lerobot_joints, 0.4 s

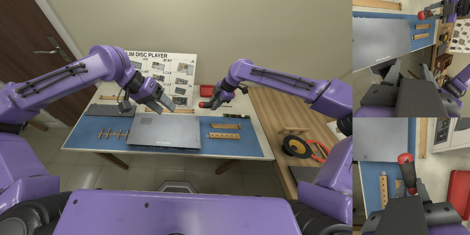R joints 113 46 63 95 -39 -82 -37, 532 -173 118, -1 26 -96, 98 19 4, 29. L joints 102 56 98 122 -34 -80 74, 389 52 256, -4 -61 -79, -26 -76 60, 55. Torso joints 665. Base. Head 2 55. Camera 122 3 589, 57 2 -82, 4 -100 0
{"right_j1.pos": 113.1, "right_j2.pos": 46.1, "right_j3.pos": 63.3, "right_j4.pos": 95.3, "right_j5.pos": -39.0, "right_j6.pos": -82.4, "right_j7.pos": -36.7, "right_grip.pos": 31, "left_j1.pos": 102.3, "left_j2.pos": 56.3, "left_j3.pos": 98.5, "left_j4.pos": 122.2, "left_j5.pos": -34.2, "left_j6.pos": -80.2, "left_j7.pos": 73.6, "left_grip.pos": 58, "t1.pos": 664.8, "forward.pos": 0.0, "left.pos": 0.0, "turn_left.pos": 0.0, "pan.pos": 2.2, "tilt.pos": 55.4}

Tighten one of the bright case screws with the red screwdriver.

{"right_j1.pos": 117.6, "right_j2.pos": 61.8, "right_j3.pos": 67.7, "right_j4.pos": 123.1, "right_j5.pos": -37.8, "right_j6.pos": -63.8, "right_j7.pos": -24.5, "right_grip.pos": 0, "left_j1.pos": 103.2, "left_j2.pos": 53.8, "left_j3.pos": 98.6, "left_j4.pos": 123.4, "left_j5.pos": -37.3, "left_j6.pos": -69.5, "left_j7.pos": 86.1, "left_grip.pos": 58, "t1.pos": 664.9, "forward.pos": 0.0, "left.pos": 0.0, "turn_left.pos": 0.0, "pan.pos": 2.2, "tilt.pos": 55.4}
